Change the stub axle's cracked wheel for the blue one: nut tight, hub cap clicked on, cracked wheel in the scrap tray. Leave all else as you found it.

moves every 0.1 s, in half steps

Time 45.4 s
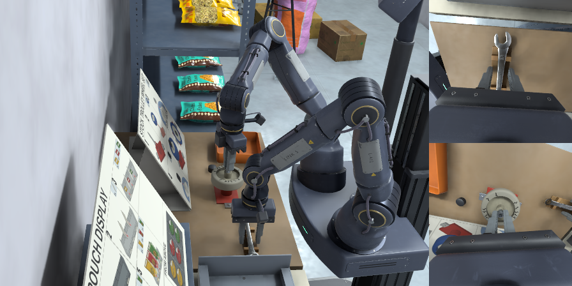C531 R525728593500600500538500407012e553649663 L538751536500600500400500493034e590635524

R539442534500536500500
R559472550500538500500
R569494559500540500500
R571510558500540500500
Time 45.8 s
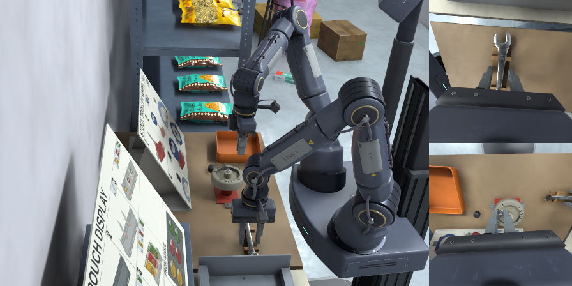C531 R535720602499600500512500401012e572640668 L538751537500600500400500493034e590635524

R557532546501540497500
R544552534501542497500
R523574519500540500500
R510590509500540500500
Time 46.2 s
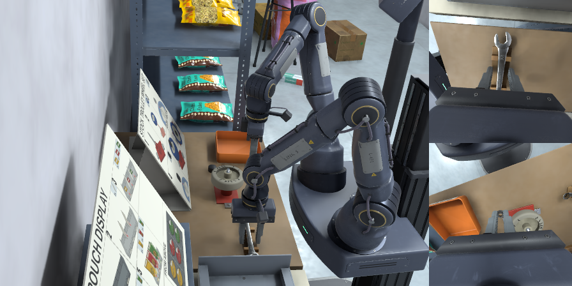C531 R544730609500600500483500401012e582637668 L538751536500600500400500493034e590635524

R505600502500540500500
R502596499500536500500
R504578499501526502500
R502552499499514503523
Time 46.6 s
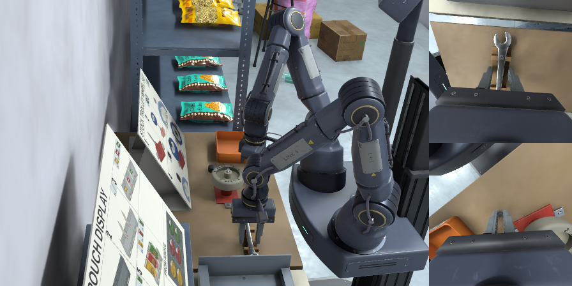C531 R544748609501600500461500408012e566643667 L538751537500600500400500493034e590635524

R502526499
hold
hold
hold
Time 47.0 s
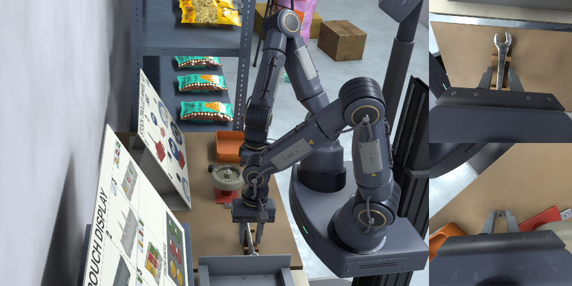C531 R544753609500600500457500409031e563644666 L538751537500600500400500493034e590635524

hold
hold
hold
R501454502500512500500
R500410500500526500500
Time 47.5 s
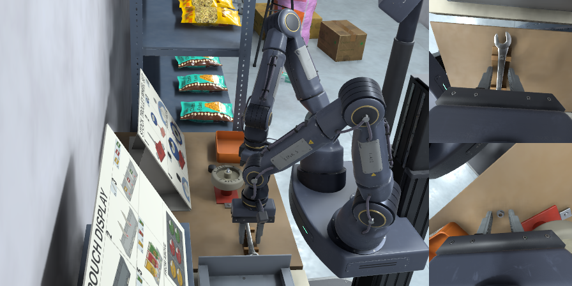C531 R544753609500600500457500410035e566642666 L538751536500600500400500493034e590635524

R501390497500536500500
R498398494502538499500
R483414483502540499500
R466432468500542500500
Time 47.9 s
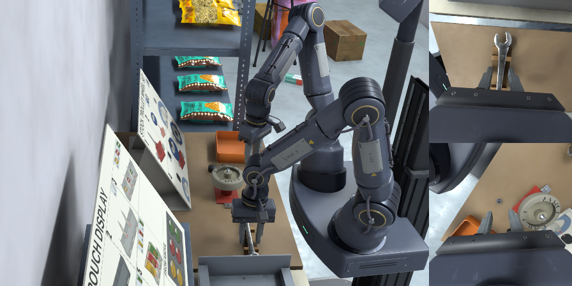C531 R543732609499600500436500423035e581637667 L538751536500600500400500493034e590635524

R446462453499540498500
R432484443499540498500
R428504438500540500500
R436520444501540502500
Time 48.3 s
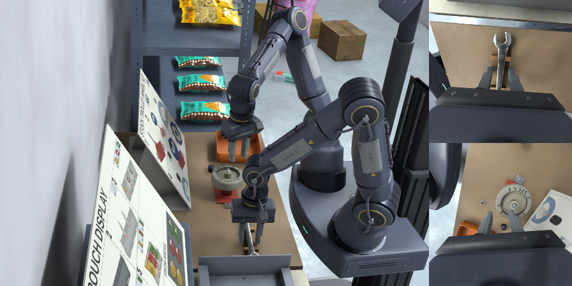C531 R529725597500600500415500448035e566641662 L538751536500600500400500493034e590635524

R462544464501528502500
R488560486500514500500e453524484
R502548499
R503524503
